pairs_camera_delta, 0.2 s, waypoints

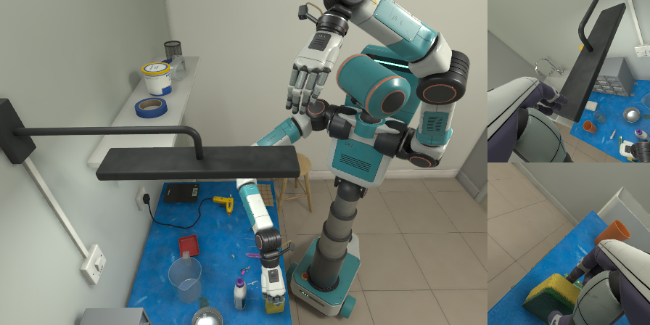R 116 477 1020, 1 77 64, 15 63 -76, 21, tips 15 18 121, 15 73 123, 6 36 86, -8 31 78, -18 32 70. L 136 -150 649, 1 77 64, 59 -52 62, 93, tips 15 10 122, 21 -103 119, 4 -105 123, -13 -106 119, -28 -102 98. Camera 1108, -1 -77 -63

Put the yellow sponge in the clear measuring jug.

R: position x=+0 y=+1 z=+1 grip=-7 thumb thumb_x=+0 thumb_y=+8 thumb_z=+0 index index_x=+0 index_y=-3 index_z=+0 middle middle_x=+0 middle_y=+0 middle_z=+1 ring ring_x=+0 ring_y=+0 ring_z=+0 little little_x=+1 little_y=+0 little_z=+1 | L: position x=+0 y=+0 z=+0
